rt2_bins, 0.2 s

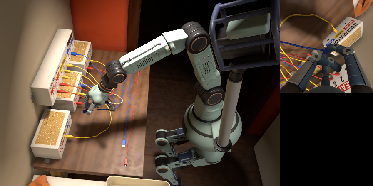R 545 192 150, 47 16 -87, 83 26 50, 21, tips 0 28 101, 13 2 143, -13 2 142. Base. Camera 345 938 1129, -2 -67 -74, -100 -5 7

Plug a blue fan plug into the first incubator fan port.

0 135 126 104 128 127 99 244 128 128 128 128 128 128 128 128 128 128 128 128
